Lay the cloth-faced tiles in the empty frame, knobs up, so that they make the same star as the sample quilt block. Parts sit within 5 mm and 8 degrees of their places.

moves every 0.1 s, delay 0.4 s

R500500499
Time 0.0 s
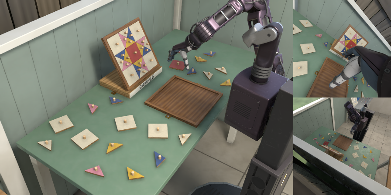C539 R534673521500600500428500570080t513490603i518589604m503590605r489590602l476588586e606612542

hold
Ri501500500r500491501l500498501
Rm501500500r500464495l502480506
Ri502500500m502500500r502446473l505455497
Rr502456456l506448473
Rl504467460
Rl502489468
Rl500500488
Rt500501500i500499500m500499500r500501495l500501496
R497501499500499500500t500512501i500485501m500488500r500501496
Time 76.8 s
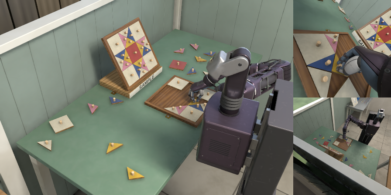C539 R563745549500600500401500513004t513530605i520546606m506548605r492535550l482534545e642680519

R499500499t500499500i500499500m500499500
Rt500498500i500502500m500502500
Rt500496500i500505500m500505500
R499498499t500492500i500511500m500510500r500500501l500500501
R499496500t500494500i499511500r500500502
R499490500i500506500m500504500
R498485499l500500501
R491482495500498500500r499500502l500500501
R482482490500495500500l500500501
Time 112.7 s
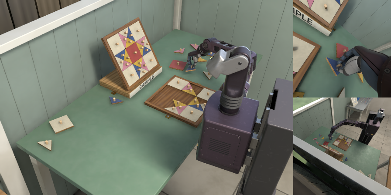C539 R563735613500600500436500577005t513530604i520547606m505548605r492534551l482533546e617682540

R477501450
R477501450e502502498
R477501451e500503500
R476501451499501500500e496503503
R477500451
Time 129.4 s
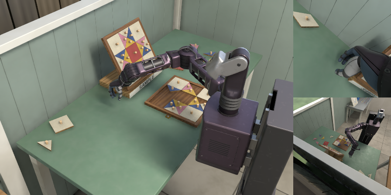C539 R460730537501600499421501561022t513522605i520557606m505557605r492534556l482533550e544679541

R496499505
hold
hold
hold
hold
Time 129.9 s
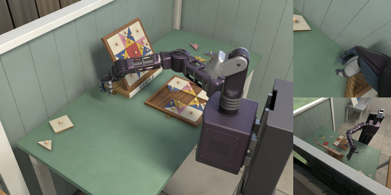C539 R452730544500600500420500560022t513522605i520557606m505557605r492534556l482533550e538680538

R501499499
R502499499
hold
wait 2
B501499504
B503497516
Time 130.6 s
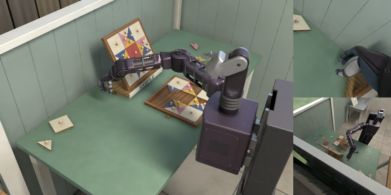C539 R452730545500600500420500560022t513522605i520557606m505557605r492534556l482533550e538680538

B507494532
B511491548
B514488560
B516487568
B516487571
B516488569
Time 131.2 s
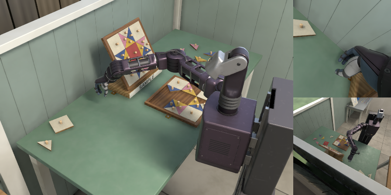C539 R442730537500600500415500553022t513522605i520557606m505557605r492534556l482533550e528680537

B514488563
B512490553
B508493536
B505496520
hold
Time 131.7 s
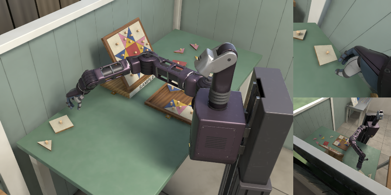C539 R413730509500600500405500531022t513522605i520557606m505557605r492534556l482533550e497680530

hold
hold
hold
hold
hold
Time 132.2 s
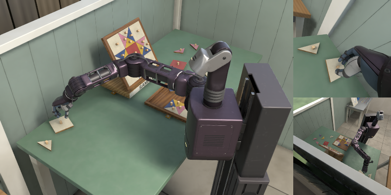C539 R407730500500600500403500524022t513522605i520557606m505557605r492534556l482533550e489680527

hold
R498502502
R495507507
R489516513
R486522517500501500500
R487521515
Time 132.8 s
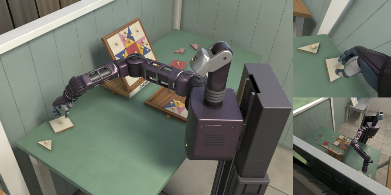C539 R407730500500600500403500524022t513522605i520557606m505557605r492534556l482533550e489680527

R492516510
R496510505
R500507501
R501503499
hold
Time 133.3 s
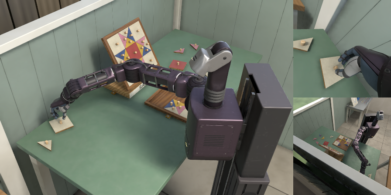C539 R400740507500600500403500525022t513522605i520557606m505557605r492534556l482533550e487686523

hold
hold
R501504499t500506500i500493500m501495500
R501509499
R501510499t500506500i499493500m500495500
R500508499t500506500i499493500m500495500
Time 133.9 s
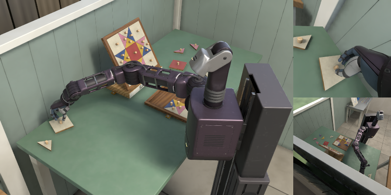C539 R400742508500600500403500525022t513522605i520557606m505557605r492534556l482533550e487687523

R501505499t500505500i500493500m500495500
R501503499i500493499m500495500
R501502500t500504498i500496498m500499499
R501501500t501508497i499496498m500497498r500500498l500500499
R501496500i499498499l500500498
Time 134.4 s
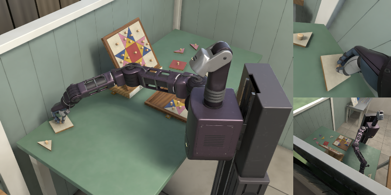C539 R400746508500600500403500525006t513529605i520547607m505550606r492534556l482533550e486689522

R502489500r500500497
R506480500i499497499l500500498
R514474501500499500500t500506498r500500498l500500498
R527473503500497500500e521482530
R539478506500496500500r499500498l500501498e529485537
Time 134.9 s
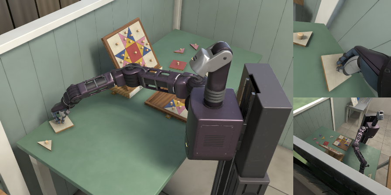C539 R400745508500600500403500525004t513531604i521546606m506549605r492534554l482533548e487689522

R549487509500495500500e536491540
R554494511500495499500e541494539
R556499512499495499500r500501499
R556499513499495499500
R556499514500495499500
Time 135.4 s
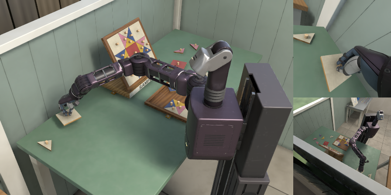C539 R415734511499600501402499520004t513530604i521545606m506549605r492534551l482534546e498682538

R556500515500495499500
R555500516500495499500
R555500517500495499500
R555500518500495499500t502507498r500501499
R555500518499495499500
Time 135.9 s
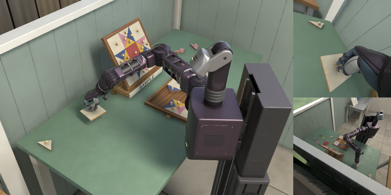C539 R444734519499600500401499511004t512530604i521545606m506549605r492534550l482534545e523681554

R553499519499495499500
R553499521500496500500e566496498
R552500522500496500500e566497493
R553500523500495499500e564495485
R551499523500495499500e561491481
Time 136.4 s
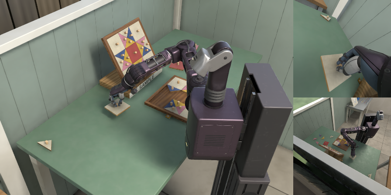C539 R472734529500600500400500503004t513531604i521545606m506549605r492535549l482534545e553679560

R551500524500495499500e556487477
R550500525500495500500e550485474
R548500526500495500500e543489473
R543502524500495500500t501505499r500500501e536495475
R535505520500495499500e525502481
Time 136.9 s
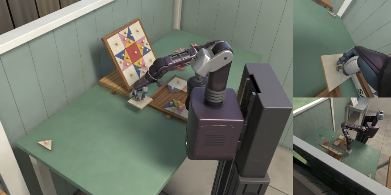C539 R498734541500600500400500495004t513531604i521545606m506549605r492535549l482534545e586676552

R523509514500496499500e514507489
R513511508i499498499
R505510503
R501507500501499499500
R500504499
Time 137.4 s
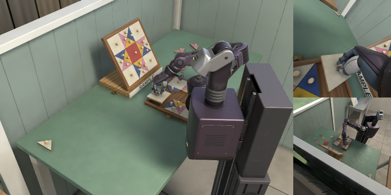C539 R519736553499600500401499487004t513530605i521545606m506549605r492535550l482534545e603674541

R499502499
hold
hold
hold
hold
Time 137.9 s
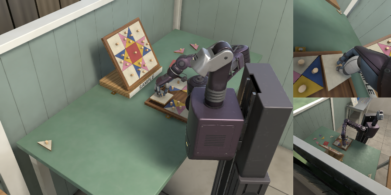C539 R520740554500600500401500485004t513530605i520546606m506549605r492535550l482534545e603675541

hold
R498500498
hold
R498500499
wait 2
R498500498501500503500
R497501496503500505500
R498503496504500505500
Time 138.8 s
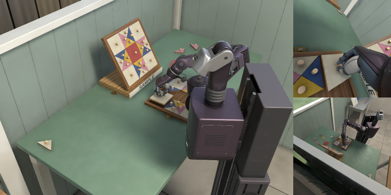C539 R520740554500600500401500485004t513530605i520546606m506549605r492535550l482534545e603675542

R500504497503500505500
R500506498
R499506499
R500504498
R501501497
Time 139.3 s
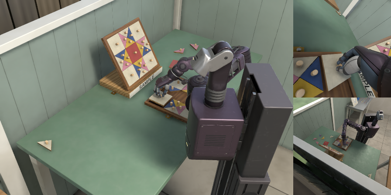C539 R519741553493600504401494485004t513530605i520546606m506549605r492535550l482534545e605677540

R501501497500500498500
R499502499499500497500
R498503500497500496500
R497503500497500495500
R496502500498500496500
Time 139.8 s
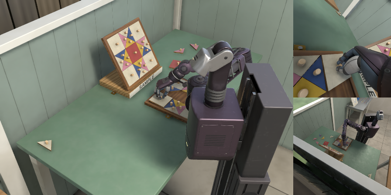C539 R520743552493600504401494485004t513530605i520546606m506549605r492535550l482534545e605677539

R496502499499500497500
R498502498
R499502498t500505498r500499501l501500501
hold
hold
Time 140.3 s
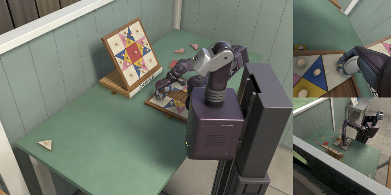C539 R519745552500600500401500485004t513530605i520546606m506549605r492535550l482534545e601676543

Rt500506499
Rt500507498r500500499
Rt500505499
R499500499499500500500t500502500i500499500m500499500r500500499
Rt500499500i500501500m500501500r500500501
R499500499t500497500i500503500m500503500r500500501
R499499499t500495500i500506500m500505500
R499498499t500491499i501513500m500509500r500500502l500500501
R499496499t500494500i500509500m500505500
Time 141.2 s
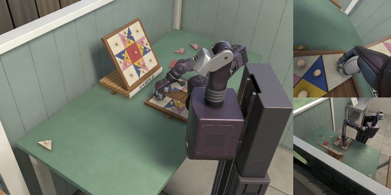C539 R519745552500600500401500485005t513530605i520546606m506549605r492534550l482534546e601676543

R499491499t500497500l500500501
R498485498r500500502l500500501
R491482494i499500500l500500501
R482482489r500500502l500500501e491495507
R468489481l500500501e479499516
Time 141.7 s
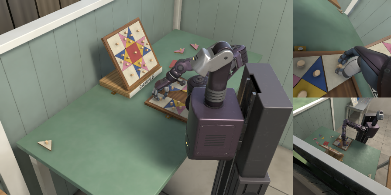C539 R519744552500600500401500485023t513522605i521557606m506557605r492534553l482534547e601676543

R456496474e466502524
R449499470
R449500469500499500500l500499501
R450500469
R451500469
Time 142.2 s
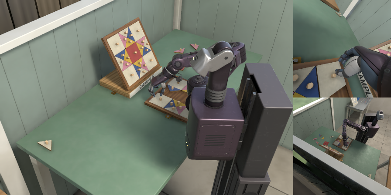C539 R510737547500600500401500485022t513522605i520557605m506557605r492534555l482534549e593674548

R451499470
R451499470
R450500470
R451500469501499501500
R450499469e439505494
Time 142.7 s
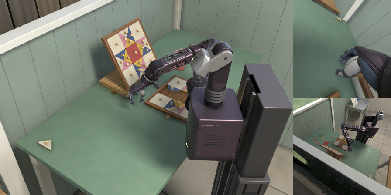C539 R484737531500600500401500484022t513522605i520557605m506557605r492534555l482533550e564678559

R451499470e442503489
R451499470e444501485
R451500469e445501480
R451500470500500500500
R452500471
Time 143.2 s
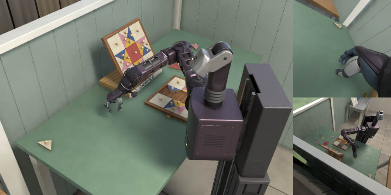C539 R458736516500600500401500483022t513522605i520557605m506557605r492534555l482533550e532681557

R453500471500499501500
R452500470
R451500470
R451499471
R451499471e463500454
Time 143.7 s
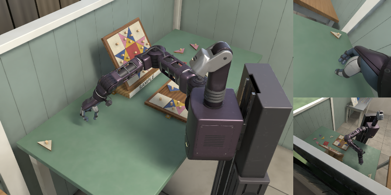C539 R433736500501600500401501483022t513522605i520557605m506557605r492534555l482533550e505682544

R453500472
R456502474500499501500
R462506478
R474509485
R484511491
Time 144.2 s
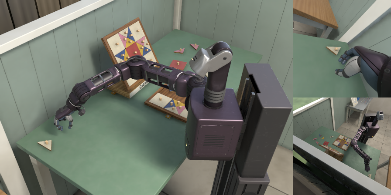C539 R407737484501600500402501482022t513522605i520557605m506557605r492534555l482533550e485684521

R493510497
R498506499
R500503500
hold
hold
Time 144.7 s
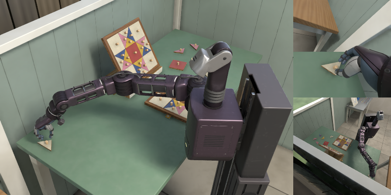C539 R392741475501600499402501481022t513522605i520557605m506557605r492534555l482533550e478688501

hold
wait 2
R502499500
R503499500
hold
hold
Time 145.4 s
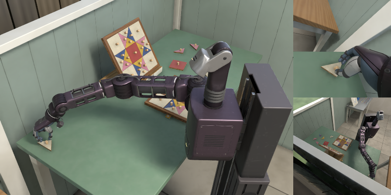C539 R392742475500600499402500482022t513522605i520557605m506557605r492534555l482533550e478689501

hold
R501504500t500506500i500495500m500495500
R501508500
R501510500t500506500i500494500m500495500
R501509499t500506500i500494500m500495500
R501506499t500505500i500494500m500495500
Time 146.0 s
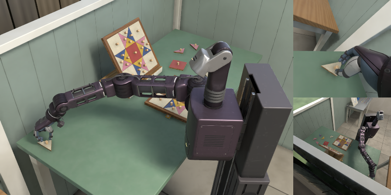C539 R392742475500600500402500482022t513522605i520557605m506557605r492534555l482533550e478689502

R501503499t499506500i500494500m500495500
R501501499t500503499i500498499m499499500
R501500499t500508497i499497498m499498498r500500499l501500499
R501496499t501508497r500500497l501500498
R502489500t501509498i499495499m500496499
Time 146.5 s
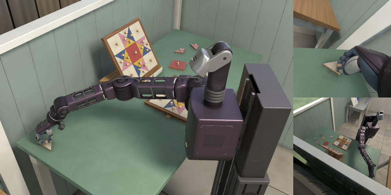C539 R392746476500600499402500482007t513530605i520549606m506549605r492534555l482533550e478692501

R506480502501501500500t501507498l500500498
R513474506501502500500m500495499r500500498l500500498
R525474512500505500500e513479541
R536479518500508500500
R545488523500509500500r500501498l500501499
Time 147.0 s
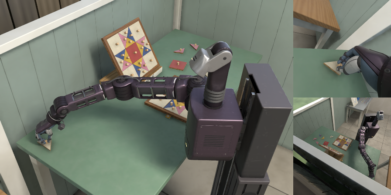C539 R393744476500600500402500482005t513531605i520549606m505549605r492534553l483533548e479689503

R549495526500510500500
R551499528499510499500
R550499528499511499500
R551500529500511499500e535495536
R550500529500512499500
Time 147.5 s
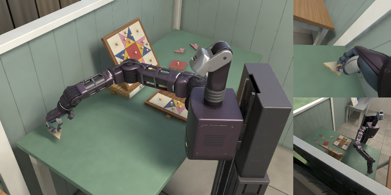C539 R409734485499600500400499493004t513531605i520548606m505548606r492535550l482534546e489682527

R551500530500512499500
R550499531500513499500
R549500532500513499500
R548500531500513499500
R549500532500514499500
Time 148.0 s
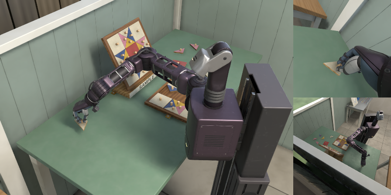C539 R434734500499600500401499514004t513531605i520548606m505548606r492535550l482534545e508681546

R548500533500514499500
R547500533500515499500
R546500534501515499500
R546500534501515499500
R547500535500516499500
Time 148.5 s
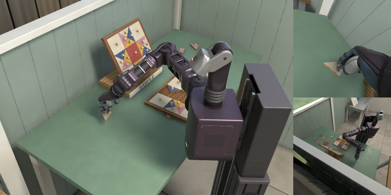C539 R459734517499600499407499536004t513531605i520548606m505548606r492535550l482534545e532681557

R546500535500517499500
R545500535500517499500
R544500536500517499500
R543500536500517499500e549483487
R543500537501518499500e542484484
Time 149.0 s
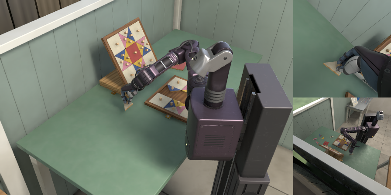C539 R483734535499600500420499560004t513531605i520548606m505548606r492535550l482534545e560679560

R542499537501518499500
R542499538500519500500
R540500537500519500500
R536503533501519499500
R530505528501520499500
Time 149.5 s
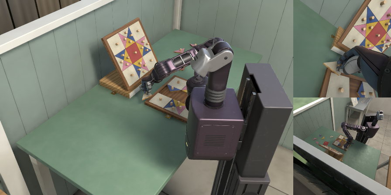C539 R506734555500600500443500582004t513531605i520548606m505548606r492535550l482534545e585673553

R520508519500517500500
R511510511500512500500e497497502
R504509504501506499500e494496504
R500507501501502499500e494497504
R499505499
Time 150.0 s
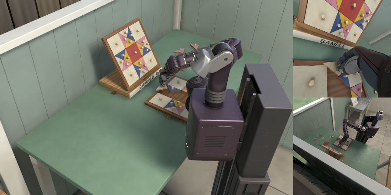C539 R524736572500600500474500597004t513531605i520548606m505548606r492535550l482534545e596670546

R499502499
R499501499500500500500
hold
hold
hold
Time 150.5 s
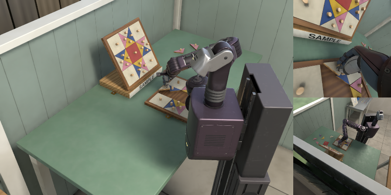C539 R526740575500600500482500598004t513531605i520548606m505548606r492535550l482534545e593669548

hold
hold
R498500498
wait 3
R499500499502498504500
R499501498504495507500
R500502498505496509500
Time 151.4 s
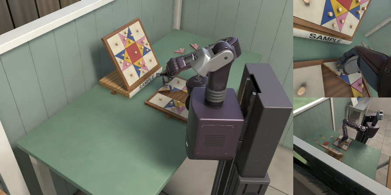C539 R526740574500600500482500598004t513531605i520548606m505548606r492535550l482534545e593670548

R501504498505498508500
R501506498503500505500
R500507498
R500504499
R501502500
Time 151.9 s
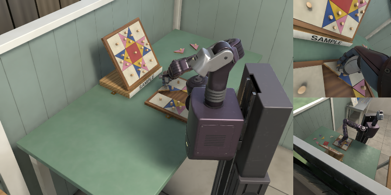C539 R526741574490599505478493597004t513531605i520548606m505548606r492535550l482534545e598672545

R501501500499500498500
R499502499497500495500
R497502500496500493500
R496502501496500492500
R497502501497500493500
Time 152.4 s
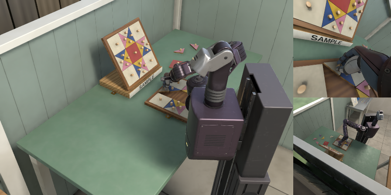C539 R526743574487599507478491597004t513531605i520548606m505548606r492535550l482534545e598673545

R497502501498500496500
R498502500499500498500
R499502499
hold
hold
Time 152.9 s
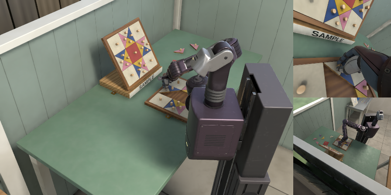C539 R526745575499600500478499597004t513531605i520548606m505548606r492535550l482534545e593670548

Rt500505499m500498499
R499500499t500502500i500499500m500499500
Rt500499500i500501500m500501500
Rt500497500i500503500m500503500
R499499499t500495500i500505500m500505500
R499496499t500491499i500511499m500510499r500500502l500500501
R500490499t500494499i500508499m500506499
R499485498500499500500i500504499m500503500
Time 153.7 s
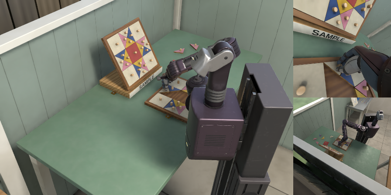C539 R526745575500600500478500597007t513529605i520549606m505550606r492535550l482534545e592670549

R493480495500495500500r500500502l500500501
R485478491500490500500l500500501
R473475485500485500500l500500501
R465475480500482500500r499500502l500500501
R464483480500480500500l500500501e486502508
